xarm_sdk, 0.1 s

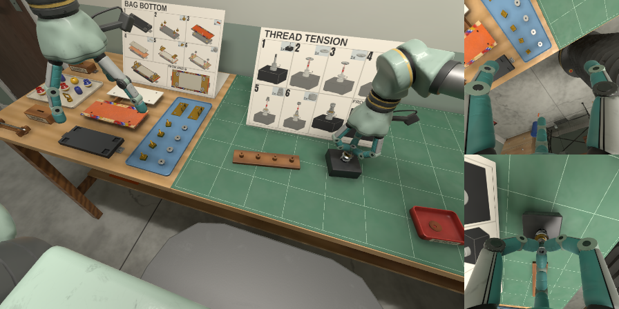R 571 -153 881, 0 0 -100, -96 27 0, 11, tips 0 -13 132, 12 6 132, -11 6 132. L 360 379 1070, 0 0 -100, 0 -100 0, 142, tips 0 82 147, 71 -41 147, -71 -41 147. Base. Camera 99 26 1332, 60 21 -77, 32 -95 0
right.set_servo_cartesian([571.0, -152.9, 881.3, 180.0, -0.2, -105.5])
right.set_gripper_position(63)
right.move_thumb(0.0, -13.4, 132.1)
right.move_index(11.8, 6.3, 132.1)
right.move_middle(-11.5, 6.4, 132.3)
left.set_servo_cartesian([360.3, 378.6, 1070.4, 179.9, 0.1, 0.0])
left.set_gripper_position(850)
left.move_thumb(0.0, 82.0, 146.6)
left.move_index(71.1, -41.0, 146.5)
left.move_middle(-71.1, -41.0, 146.5)
base.move(0.0, 0.0, 0.0)

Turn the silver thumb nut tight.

right.set_servo_cartesian([571.3, -152.3, 881.1, 180.0, -0.2, -141.5])
right.set_gripper_position(0)
right.move_thumb(0.0, -8.8, 129.3)
right.move_index(4.6, 3.2, 127.4)
right.move_middle(-5.0, 2.2, 127.8)
left.set_servo_cartesian([360.3, 378.6, 1070.5, 179.9, 0.1, 0.0])
base.move(-0.1, 0.0, 0.0)
